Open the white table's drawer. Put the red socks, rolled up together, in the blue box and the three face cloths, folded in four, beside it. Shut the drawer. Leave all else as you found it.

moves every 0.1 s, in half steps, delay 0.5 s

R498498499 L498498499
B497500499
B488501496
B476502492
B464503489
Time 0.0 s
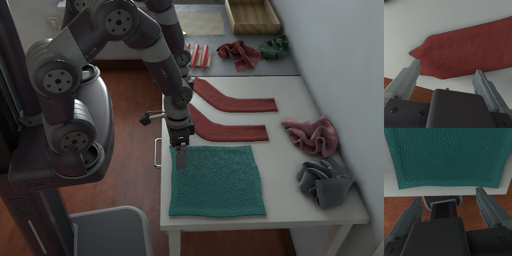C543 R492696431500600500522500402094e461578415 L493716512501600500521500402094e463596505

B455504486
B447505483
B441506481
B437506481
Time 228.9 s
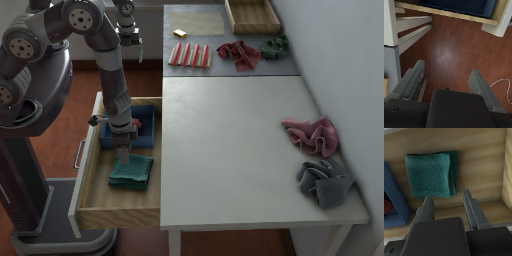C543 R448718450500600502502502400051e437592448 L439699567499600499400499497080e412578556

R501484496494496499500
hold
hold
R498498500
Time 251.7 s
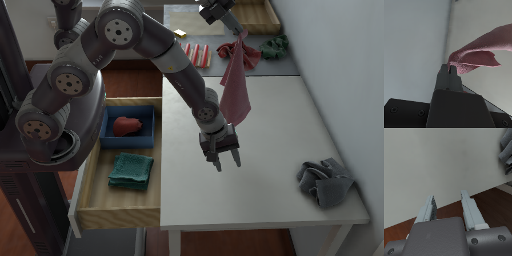C543 R529689416534594501594466505045e465581413 L537625493569572500428569501003e431566503

hold
hold
hold
hold
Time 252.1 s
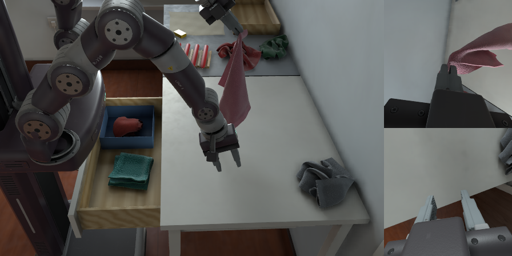C543 R529689416534594501594466505045e465581413 L537625493569572500428569501003e431566503

hold
hold
hold
hold
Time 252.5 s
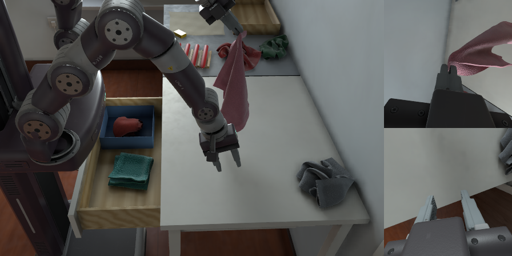C543 R529689416534594501594466505045e465581413 L537625493569572500428569501003e431566503

hold
hold
hold
hold
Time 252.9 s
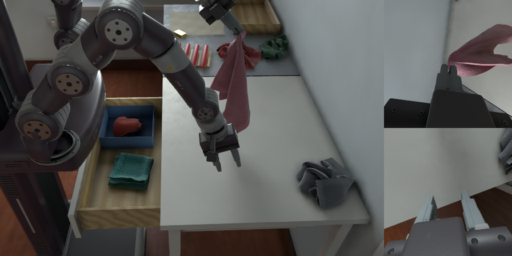C543 R529689416534594501594466505045e465581413 L537625493569572500428569501003e431566503

hold
hold
hold
hold
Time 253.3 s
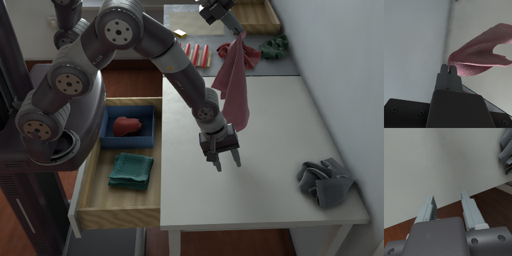C543 R529689416534594501594466505045e465581413 L537625493569572500428569501003e431566503

hold
hold
hold
hold
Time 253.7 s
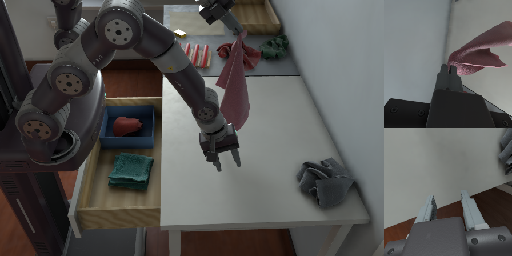C543 R529689416534594501594466505045e465581413 L537625493569572500428569501003e431566503

hold
hold
hold
hold
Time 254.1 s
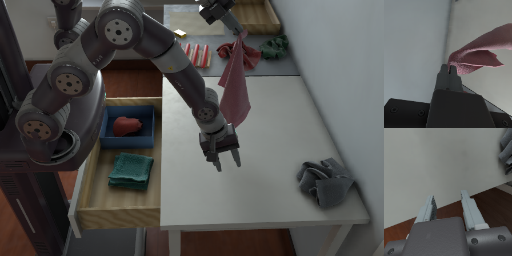C543 R529689416534594501594466505045e465581413 L537625493569572500428569501003e431566503

hold
hold
hold
hold
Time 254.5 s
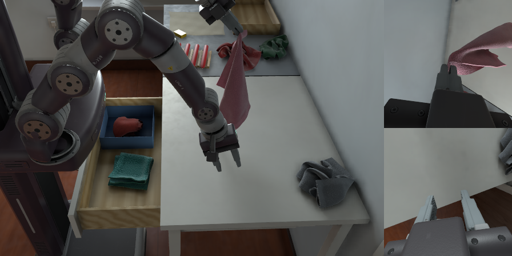C543 R529689416534594501594466505045e465581413 L537625493569572500428569501003e431566503

hold
hold
hold
hold
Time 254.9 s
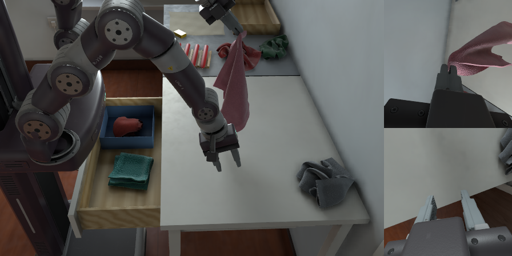C543 R529689416534594501594466505045e465581413 L537625493569572500428569501003e431566503

hold
hold
hold
hold
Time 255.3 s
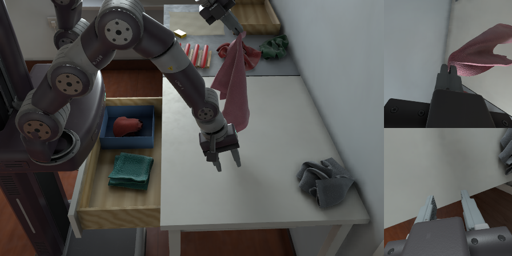C543 R529689416534594501594466505045e465581413 L537625493569572500428569501003e431566503

hold
hold
hold
hold
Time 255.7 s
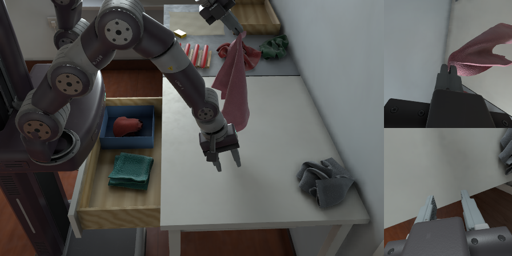C543 R529689416534594501594466505045e465581413 L537625493569572500428569501003e431566503

hold
hold
hold
hold
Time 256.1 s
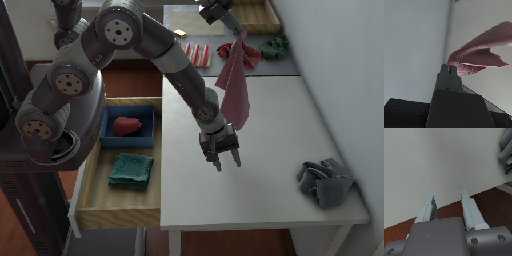C543 R529689416534594501594466505045e465581413 L537625493569572500428569501003e431566503

hold
hold
hold
hold
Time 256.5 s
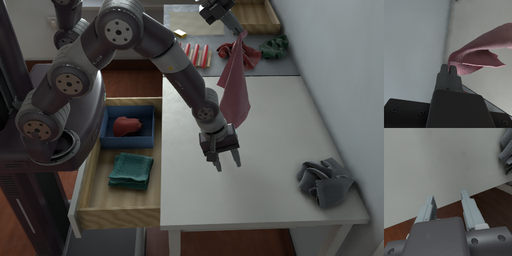C543 R529689416534594501594466505045e465581413 L537625493569572500428569501003e431566503

hold
hold
hold
hold
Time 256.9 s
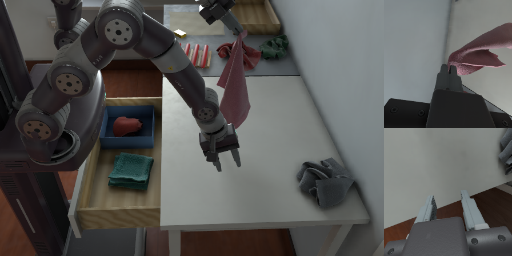C543 R529689416534594501594466505045e465581413 L537625493569572500428569501003e431566503

hold
hold
hold
hold
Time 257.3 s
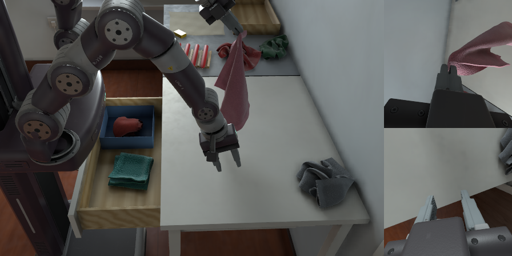C543 R529689416534594501594466505045e465581413 L537625493569572500428569501003e431566503

hold
hold
hold
hold
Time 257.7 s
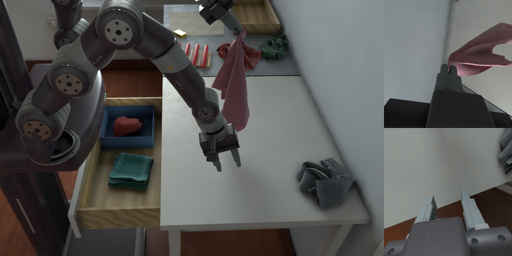C543 R529689416534594501594466505045e465581413 L537625493569572500428569501003e431566503

hold
hold
hold
hold
hold
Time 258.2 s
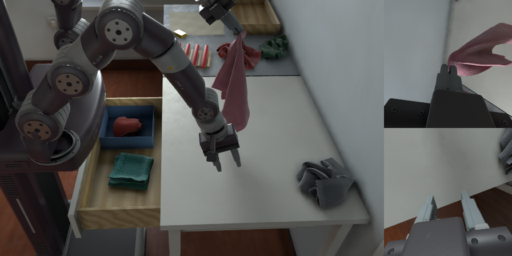C543 R529689416534594501594466505045e465581413 L537625493569572500428569501003e431566503

hold
hold
hold
hold
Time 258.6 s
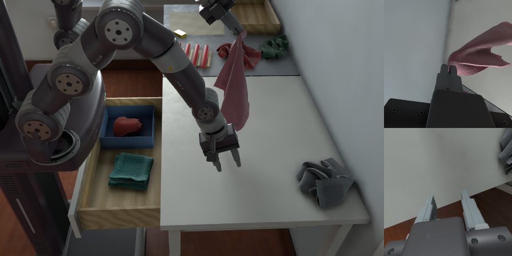C543 R529689416534594501594466505045e465581413 L537625493569572500428569501003e431566503

hold
hold
R497498514503504497500
R495500530508508494500
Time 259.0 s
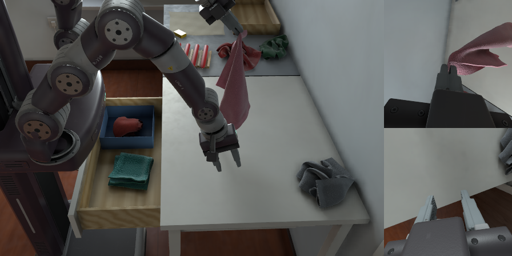C543 R529689416534594501594466505045e465581413 L537625493569572500428569501003e431566503

R491500545513514489500
R489498555517516488500
R489496555517516488500
R491496549515516487500
R491494549515516487500
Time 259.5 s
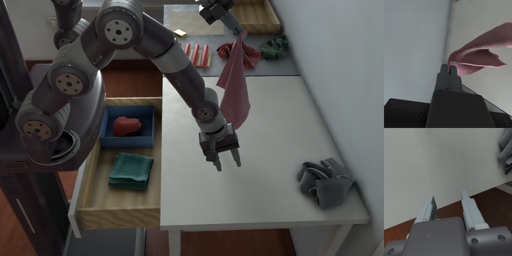C543 R529689417535594502594465503045e465581414 L538625493569572500428569502003e431566503

R483494556520516486500
R475496562522518487500
R473496563522520487500e438536512 Le502498500
R475494562524520487503
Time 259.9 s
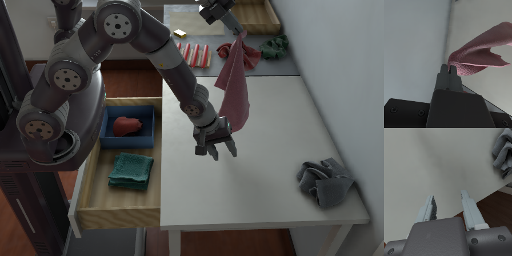C543 R527689428543590507590458489045e463580418 L537625493569572500428569501003e431566503

R476494560523520489500
R476494560523520489500
R476492558524520487500e470518515
R476492558524520487500e483508519
